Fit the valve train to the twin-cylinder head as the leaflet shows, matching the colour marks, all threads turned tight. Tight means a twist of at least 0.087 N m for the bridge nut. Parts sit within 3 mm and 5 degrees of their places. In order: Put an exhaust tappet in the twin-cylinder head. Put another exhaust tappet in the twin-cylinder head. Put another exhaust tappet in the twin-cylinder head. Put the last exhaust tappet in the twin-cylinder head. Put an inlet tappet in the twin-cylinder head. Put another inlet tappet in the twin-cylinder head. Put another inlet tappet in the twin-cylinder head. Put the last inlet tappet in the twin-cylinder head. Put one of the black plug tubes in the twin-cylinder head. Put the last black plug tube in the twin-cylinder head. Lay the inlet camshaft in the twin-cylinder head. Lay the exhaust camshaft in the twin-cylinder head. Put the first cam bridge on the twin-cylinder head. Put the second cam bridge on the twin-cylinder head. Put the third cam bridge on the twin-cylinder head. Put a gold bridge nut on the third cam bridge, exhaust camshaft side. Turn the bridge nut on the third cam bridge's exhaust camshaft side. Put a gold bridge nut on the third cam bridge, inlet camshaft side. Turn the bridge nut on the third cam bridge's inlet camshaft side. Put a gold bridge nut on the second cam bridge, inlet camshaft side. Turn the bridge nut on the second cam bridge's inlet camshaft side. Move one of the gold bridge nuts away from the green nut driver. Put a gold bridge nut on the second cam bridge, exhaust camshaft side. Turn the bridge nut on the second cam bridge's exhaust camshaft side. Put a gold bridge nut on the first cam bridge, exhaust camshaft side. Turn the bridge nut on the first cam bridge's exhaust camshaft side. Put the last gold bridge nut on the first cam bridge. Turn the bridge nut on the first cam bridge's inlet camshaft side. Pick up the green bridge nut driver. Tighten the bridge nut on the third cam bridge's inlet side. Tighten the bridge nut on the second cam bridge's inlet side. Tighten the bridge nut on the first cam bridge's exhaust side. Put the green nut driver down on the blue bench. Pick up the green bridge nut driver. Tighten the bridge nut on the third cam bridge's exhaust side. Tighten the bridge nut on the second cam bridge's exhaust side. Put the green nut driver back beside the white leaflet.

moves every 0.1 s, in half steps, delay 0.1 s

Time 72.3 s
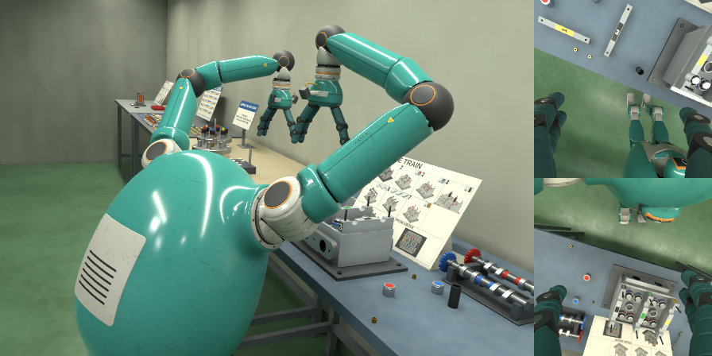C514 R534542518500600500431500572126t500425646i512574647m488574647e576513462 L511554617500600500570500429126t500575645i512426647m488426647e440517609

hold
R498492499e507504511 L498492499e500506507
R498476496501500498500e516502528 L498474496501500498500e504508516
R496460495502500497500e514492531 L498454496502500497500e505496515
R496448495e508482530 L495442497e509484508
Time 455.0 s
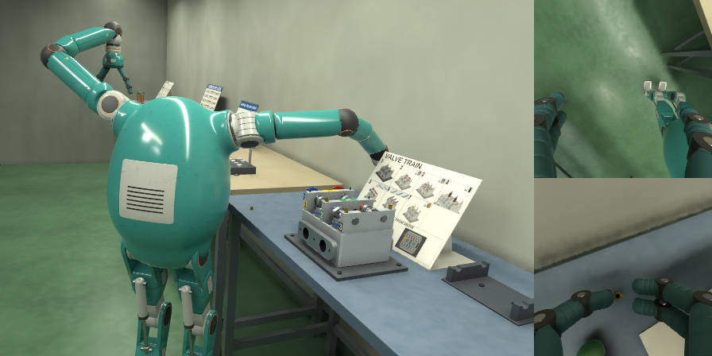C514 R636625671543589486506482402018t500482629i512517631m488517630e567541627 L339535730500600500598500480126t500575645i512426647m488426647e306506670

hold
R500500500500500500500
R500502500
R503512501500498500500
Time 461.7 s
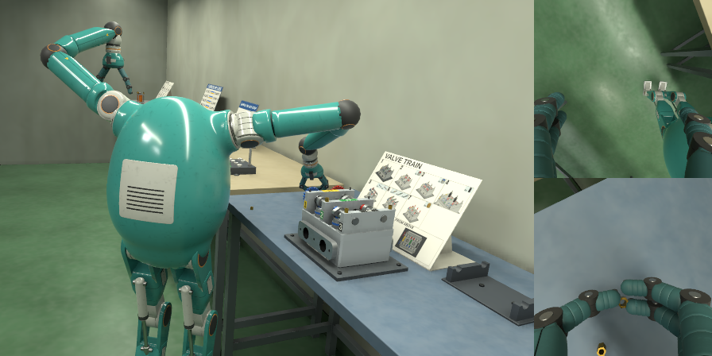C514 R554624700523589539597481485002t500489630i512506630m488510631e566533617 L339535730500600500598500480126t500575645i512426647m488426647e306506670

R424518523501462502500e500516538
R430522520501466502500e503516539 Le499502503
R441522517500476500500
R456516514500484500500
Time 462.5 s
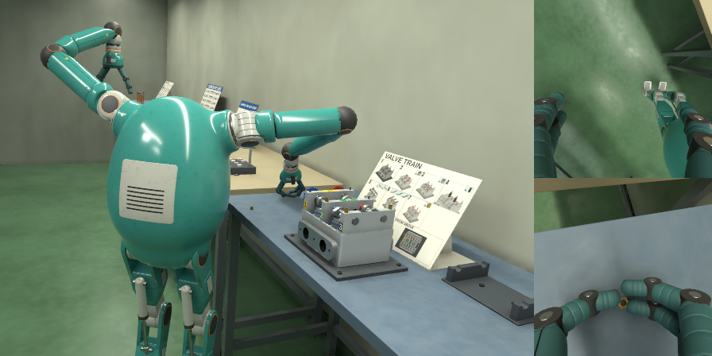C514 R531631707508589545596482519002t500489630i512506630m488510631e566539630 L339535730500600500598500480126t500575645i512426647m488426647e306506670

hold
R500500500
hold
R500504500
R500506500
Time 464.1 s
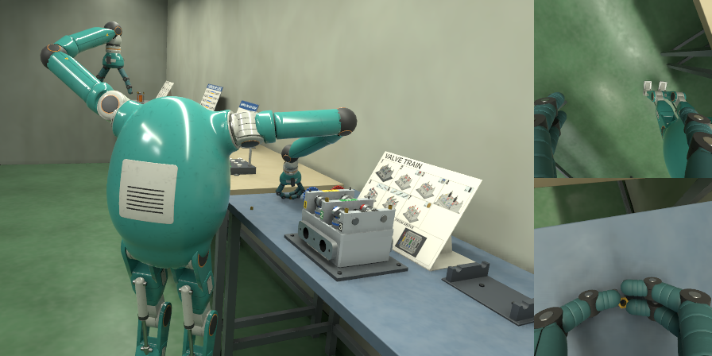C514 R531633707508589545596482519002t500489630i512506630m488510631e566540630 L339535730500600500598500480126t500575645i512426647m488426647e306506670

Rt500500499m500501500
Rt500498499i500502500m500502500
Rt500497500i500504500m500503500
Rt500496500i500505500m500504500
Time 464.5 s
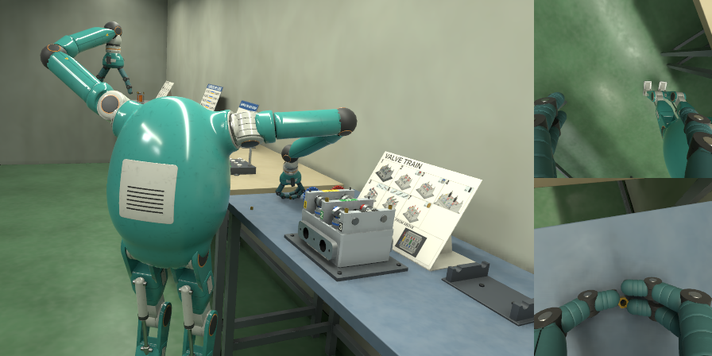C514 R531633707508589545596482519005t500487629i512507630m488511631e566540630 L339535730500600500598500480126t500575645i512426647m488426647e306506670

Rt500493500i500510500m500507500
Rt500495500
Ri500507501
hold
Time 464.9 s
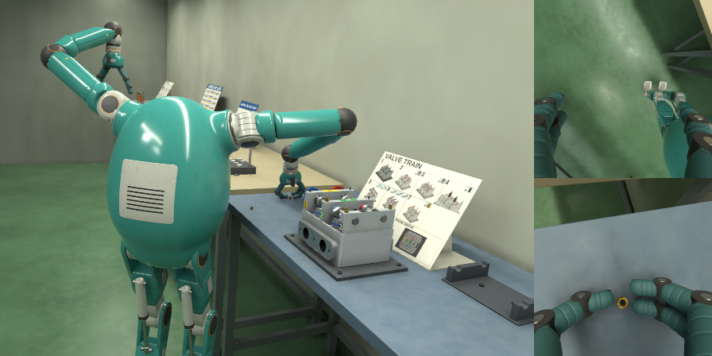C514 R531633707508589545596482519018t500482629i512516630m488517631e566540630 L339535730500600500598500480126t500575645i512426647m488426647e306506670

hold
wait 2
R500494500
R500482500
R500460500
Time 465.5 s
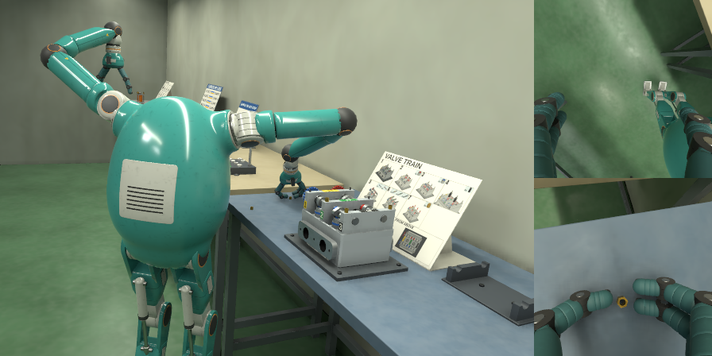C514 R531632707508589545596482519020t500481629i512518631m488518631e566540630 L339535730500600500598500480126t500575645i512426647m488426647e306506670

R500438500
R499418498
R497410499
R498432501
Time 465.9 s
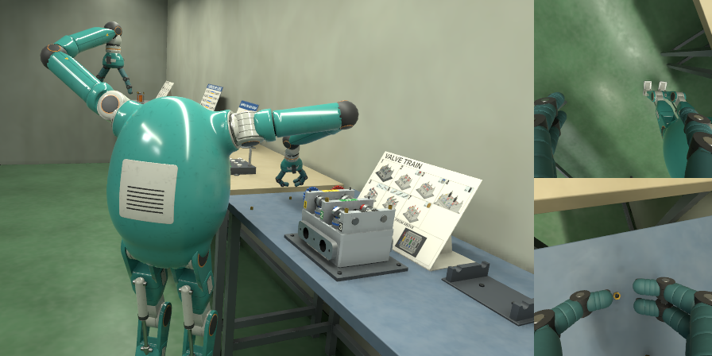C514 R531617706508589545596481519020t500481629i512518631m488518631e566534625 L339535730500600500598500480126t500575645i512426647m488426647e306506670

R500460500
R500482500
hold
hold
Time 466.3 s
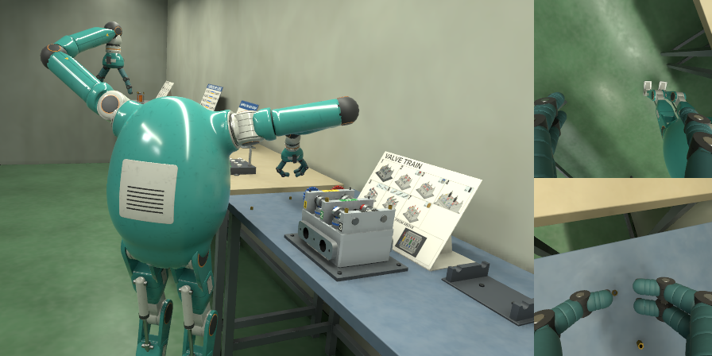C514 R531609707508589545596482519020t500481629i512518631m488518631e565531621 L339535730500600500598500480126t500575645i512426647m488426647e306506670

hold
B500501494
B500503483
B501505471
B501508460
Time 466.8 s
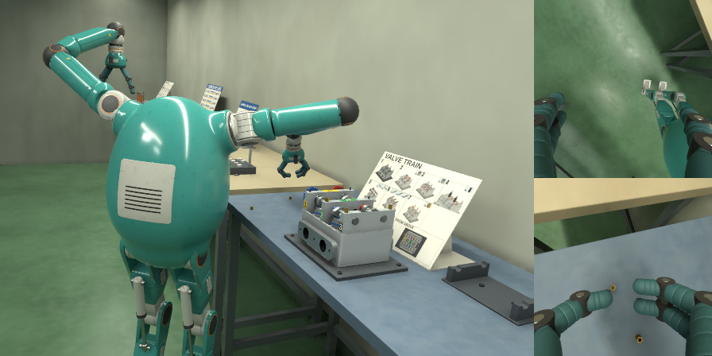C514 R533609703510589545597482516020t500481629i512518631m488518631e564531618 L342535733500600500597500477126t500575645i512426647m488426647e307506673

B502510450
B502511441
B502512434
B502513429
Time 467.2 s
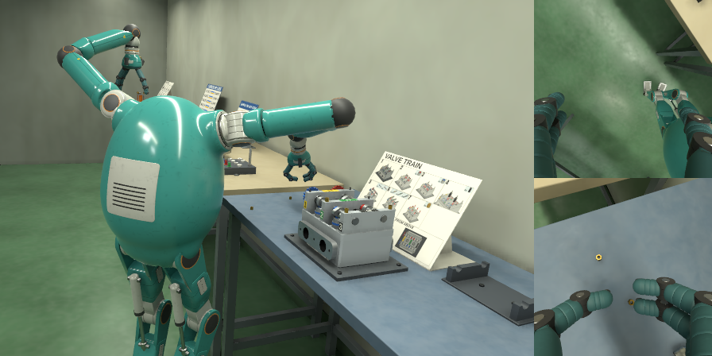C514 R540609687517589543598481500020t500481629i512518631m488518631e558531599 L356535748500600500592500462126t500575645i512426647m488426647e311506692

B503514425
B503514424
B503514424
B502513427
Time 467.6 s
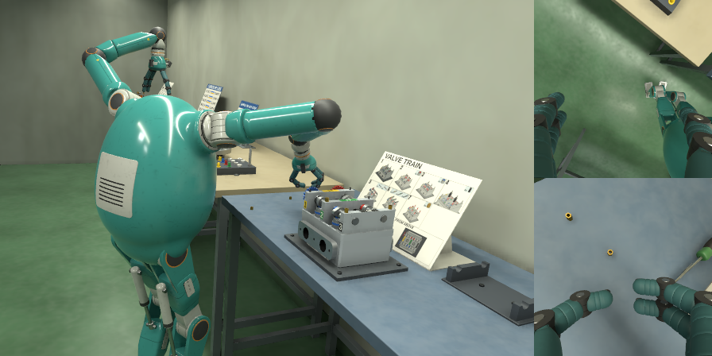C514 R545609662526589538596481477020t500481629i512518631m488518631e543531573 L380535764500600500581500441126t500575645i512426647m488426647e324506719

B502512431
B502511437
B502510445
B501509454
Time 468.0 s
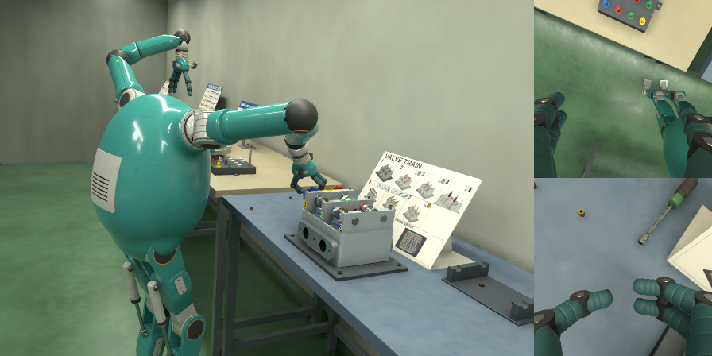C514 R545609639533589532589482458020t500481629i512518631m488518631e524531552 L405535772500600500567500426126t500575645i512426647m488426647e341506741

B501507465
B501504476
B500502488
hold
